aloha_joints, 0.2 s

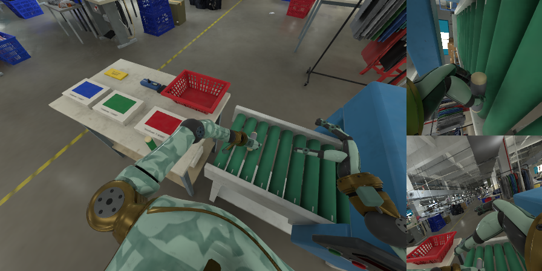R joints 144 82 35 139 -1 22 -18, 415 -128 1138, 38 88 -29, 91 -30 29, 81, tips 13 -10 103, 18 89 104, 3 90 105. L joints 88 -3 30 55 -85 15 -21, 536 -31 836, 64 -5 -77, -1 100 -7, 25, tips 13 -19 104, 17 -56 105, 3 -56 105. Torso joints 708. Camera 120 29 1436, 49 25 -84, 45 -89 0
[1.535, -0.050, 0.521, 0.962, -1.483, 0.263, -0.361, 0.31, 0.013, -0.019, 0.104, 0.017, -0.056, 0.105, 0.003, -0.056, 0.105, 2.513, 1.430, 0.617, 2.421, -0.025, 0.381, -0.309, 1.00, 0.013, -0.010, 0.103, 0.018, 0.089, 0.104, 0.003, 0.090, 0.105, 0.708]

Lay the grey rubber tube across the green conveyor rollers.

[1.532, -0.050, 0.520, 0.960, -1.482, 0.265, -0.363, 0.12, 0.013, -0.034, 0.101, 0.017, -0.048, 0.103, 0.003, -0.050, 0.103, 2.514, 1.431, 0.617, 2.421, -0.025, 0.381, -0.310, 1.00, 0.013, -0.010, 0.103, 0.018, 0.089, 0.104, 0.003, 0.090, 0.105, 0.708]
